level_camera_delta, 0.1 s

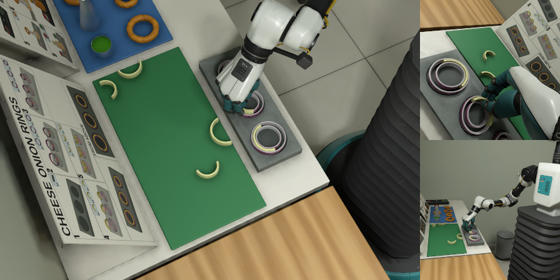R 75 1215 649, 1 100 0, -64 0 -77, 1, tips 15 38 125, 24 55 126, 7 54 126, -10 43 55, -22 42 50. Base. Camera 2065, 1 91 42, 100 -1 0

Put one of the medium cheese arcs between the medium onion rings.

R500500500500500500508t500495499i500506500m500506499r500499500l501500500 B500500500
